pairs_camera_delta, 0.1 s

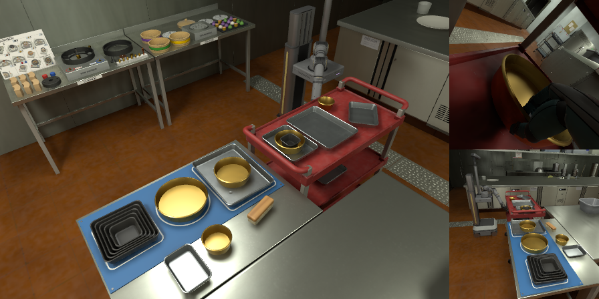R 712 -93 2220, 13 82 56, 58 40 -71, 0, tips 13 27 105, 16 38 99, 3 39 98. Base. Camera 1990, -5 -75 -66

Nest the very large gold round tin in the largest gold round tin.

position x=-4 y=-21 z=-21 rotation rx=-7.7 ry=+4.0 rz=-4.1 thumb thumb_x=-1 thumb_y=+24 thumb_z=-10 index index_x=+1 index_y=-13 index_z=-9 middle middle_x=+3 middle_y=-11 middle_z=-10 | base forward=+0 left=+0 turn_left=+0.0
